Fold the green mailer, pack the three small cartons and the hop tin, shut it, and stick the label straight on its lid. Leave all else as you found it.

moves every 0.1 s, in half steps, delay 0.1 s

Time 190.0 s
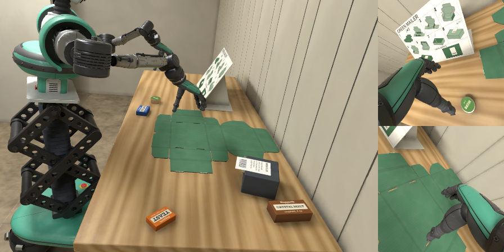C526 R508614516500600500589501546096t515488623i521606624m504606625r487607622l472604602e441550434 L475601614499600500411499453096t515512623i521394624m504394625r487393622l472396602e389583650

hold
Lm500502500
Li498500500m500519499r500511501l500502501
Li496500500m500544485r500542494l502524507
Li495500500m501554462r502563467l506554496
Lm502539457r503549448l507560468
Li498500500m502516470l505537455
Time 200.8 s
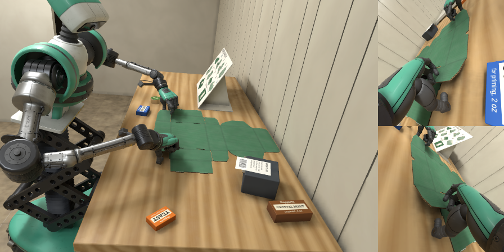C526 R492648475521595524541469586029t516517607i516578608m506543574r490540566l478539560e401614401 L486648570523595478452530582030t516484607i516422608m506456574r490460566l479461560e393601642

R506506526475522508500 L501506469516500510500
R506506532471528509500 L505506464520500511500
R507506531471528509500 L504504466520500509500
R505506520468518515500 L500492475514502501500
R502508507469508519500 L498478483510504494500
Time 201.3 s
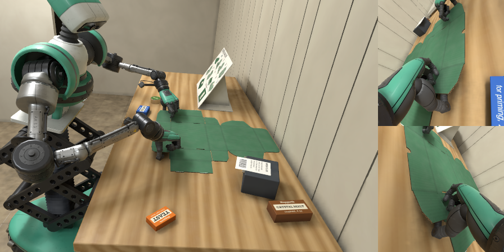C526 R493650480515599498559492580029t516516607i516578608m506543574r490540566l478539560e413617407 L486649563516598492450514586030t516484607i516422608m506456574r490460566l479461560e401607638

R500504500480502514500 L499464479507506489500
L498456467505506489500
R499508498i500501501 L499458452505508489500
L499466444507504489500
Ri500501502 L505478439503488488500
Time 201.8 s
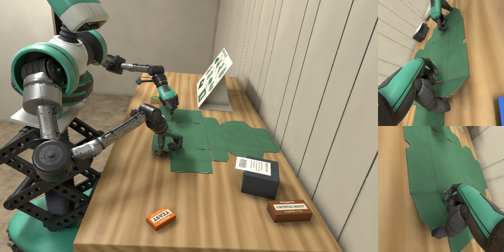C526 R493650480508599487561506579029t516516607i516577606m506543574r490540566l478539560e418618409 L486640555524597497457514589030t516484607i516422608m506456574r490460566l479461560e407610634

L510490436499472489500
L511508439494460490500t500499499
L512526443492454492500
L513548456493456494500
R498506500502496500500 L510556467495462495500
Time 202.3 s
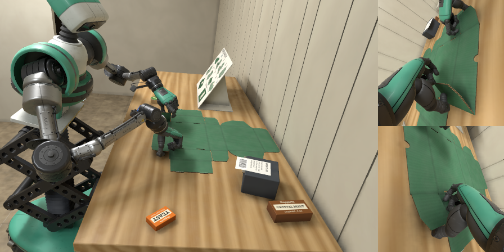C526 R493650480508599487561506579029t516516607i516577607m506543574r490540566l478539560e417618409 L489641540532595503433520572029t515484607i516422608m506456574r490460566l479461560e412625621

R491496502514478493500 L504540483497478495500t501500500
R485482509528460486500i499502502
R489464518525462482500 L498506500500498500500t501501500
R493456527513474483500i500500499
R494456540503484486500 Lt502501500
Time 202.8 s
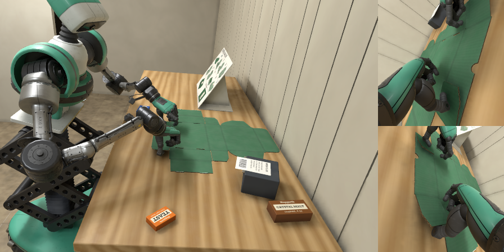C526 R492646483517598503542490590030t516516607i516579609m506543574r490540566l478539560e413615405 L490646536534594506425523562029t515483607i516422608m506456574r490460566l479461560e410629616

R496462550499492487500i500499499
R498472559497506489500 Lt502502500
R501484562499520489500e522538543 Lt503502500
R503500563504534491500e512550550
R504518559510544492500
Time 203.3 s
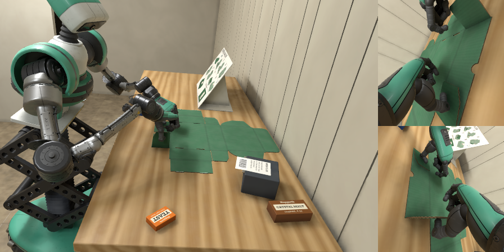C526 R492637498530596502543485589030t516516607i516578608m506543574r490540566l478539560e419622414 L490646536534594506424523561029t515483607i516422608m506456574r490460566l479461560e411629616

R506536549510548494500 Lt503502500
R507550537507544496500
R504542524505528497500
R499528512
R500514502500502498500
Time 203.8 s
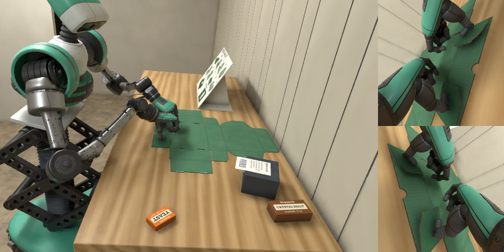C526 R493646508533594498569478569029t516516607i516578608m506543574r490540566l478539560e416633426 L490646537533594506425523562029t516484607i516422608m506456574r490460566l479461560e411629616

Rt500499500
hold
R500500500 L500502500500502500500
R498464500498492501500t501499501 L498466500501508502500t502502500
R496422499498484501500 L496426501501514502500t502502500
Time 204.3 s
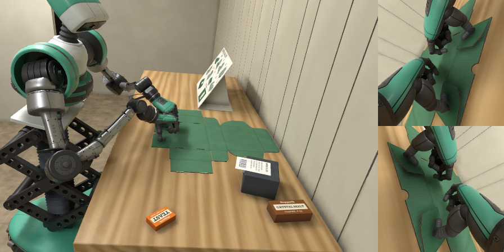C526 R493646508534594497569477569029t515516607i516578608m506543574r490540566l478539560e416633426 L490646536534594506425523562030t516484607i516422608m506456574r490460566l479461560e411629616

R496404499498482500500 L496406501502518500500t500501500
R496416499500484500500 L496414501502516500500t498499500
R498448500500490502500t500500499 L498448500500510502500
L498482500500504502500
L500498500
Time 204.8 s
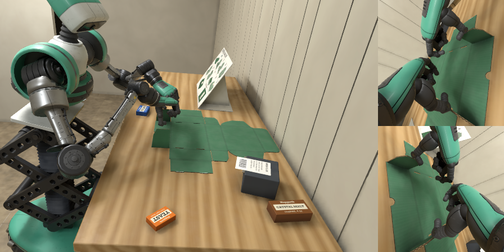C526 R492627508533594500559479578030t516516607i516578608m506543574r490540566l478539560e426628425 L489627536533594503433521571030t516484607i516422608m506456574r490460566l479461560e420623618

hold
hold
hold
hold
R533494475499486506500 L532496529501508504500
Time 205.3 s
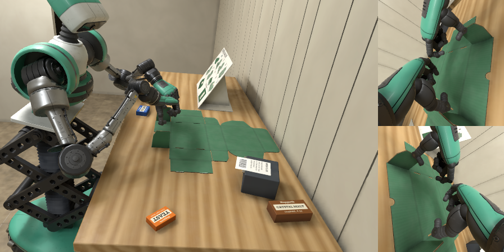C526 R492627508533594501560479578030t516516607i516578608m506543574r490540566l478539560e426628425 L489627536533594503433521571030t516484607i516422608m506456574r490460566l479461560e420623618

R564488448497470512500 L564488559504514509500
R582484436498464516500 L579484573504516509500
R582488436498466516500 L577486571502516509500
R584498445501478511500 L579498565500510508500
R586512453502492507500 L583514558499502506500
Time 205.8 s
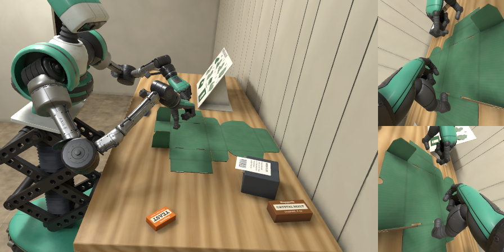C526 R507625496522597505542486590030t516516607i516578608m506543574r490540566l478539560e433619422 L504625550527596502440515579030t516484607i516422608m506456574r490460566l479461560e423616622

R589524458502500507500 L584524552497498505500
R591528457503502505500 L586526550497498505500
R591528459503504505500 L586528550497496503500
R589530458501506504500 L585530550497496503500
R581540462 L577540546498496501500
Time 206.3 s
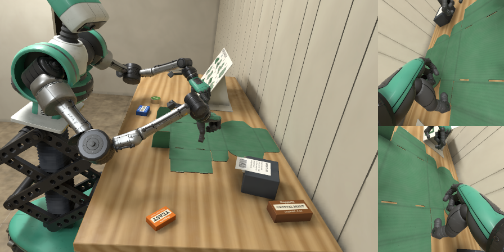C526 R530630485515598509540486591030t516516607i516578608m506543574r490540566l478539560e443614429 L526631564521598499440513579030t516484607i516422608m506456574r490460566l479461560e432613617

R574554467500502500500 L568552540
R558562475 L552560529500498500500
R541562485 L539562518
R520556495 L521554507
R505544503 L505544497
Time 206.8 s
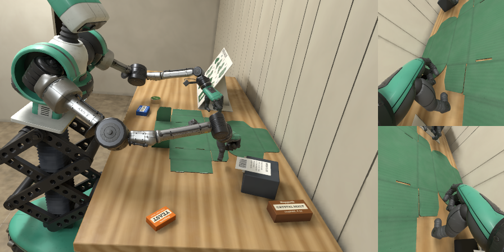C526 R548644477513599510541485590030t516516607i516578608m506543574r490540566l478539560e452608439 L543644573519598498438514577030t516484607i516422608m506456574r490460566l479461560e440612609

R499526512498502500500 L499526487
R497508520 L499510479
R498504524 L502504476
R501504523 L501504478
R500504516t501500500 L500504482
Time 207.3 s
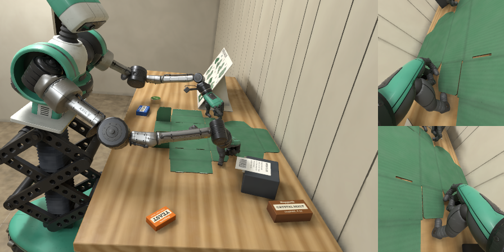C526 R548650480514599508542486590030t515516607i516578608m506543574r490540566l478539560e452610442 L543650570519598498438514577030t515484607i516422608m506456574r490460566l479461560e440613606

R501504515 L501502486
R501500513t503503499 L501498488t504497499
R501492513 L501492488t505497499
R501478515 L501478486t505496498
R500462518t504505498 L500460482t506496498
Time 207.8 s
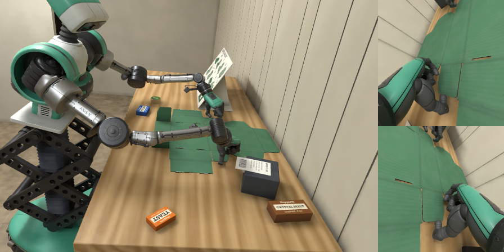C526 R548649481513599508542487590032t514513608i516578608m506543574r490540566l478539560e453610442 L543650569519598499438513577032t512486608i516422608m506456574r490460566l479461560e440613606

R497448528 L499446471t507495497
R494446540t505506497 L499446461
R494454548t506506497 L502456451t508494496
R497474545504500501500t507506497 L501476455498500500500t508496497
R500510508509500498500t507503498 L500510492493500496500t508498498
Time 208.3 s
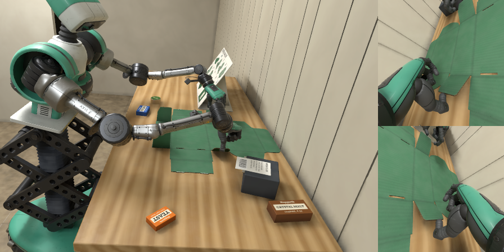C526 R548635487515599508542486590028t513518606i516578608m506543574r490540566l478539560e455606443 L544635563520598499438514577027t514481606i516422608m506456574r490460566l479461560e444609604

R502542466516500496500t507500499 L500542535487500493500t507501499e469524525
R503560445520502493500 L496562557482500489500t507503500
R502560449520502493500t505497501 L495562552481500487500t506504501
R500546467514502493500t503497501 L496548532486498490500t504504501
R500528484507500496500t498496501 L499528514494498492500t496503501
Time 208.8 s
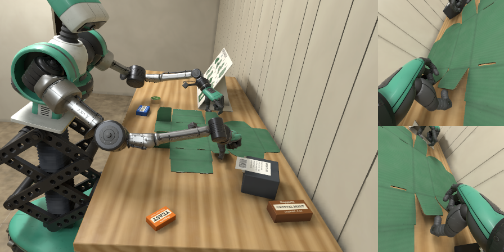C526 R549645478519596522541472587027t520519606i516578608m506543574r490540566l478539560e449613439 L543645572528595487440528575027t522481606i516422608m506456574r490460566l479461560e436616610

R497514497t496497501 L498514501t494502501
hold
R500502500
Rt499500500
hold
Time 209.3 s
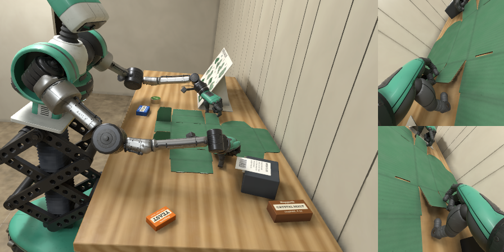C526 R548648477521595524540470586030t517516607i516578608m506543574r490540566l478539560e449613439 L543648573530594485441531574030t516484607i516422608m506456574r490460566l479461560e435617609

hold
hold
L500500498
hold
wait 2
R500500510496500501500 L497502489507516504500
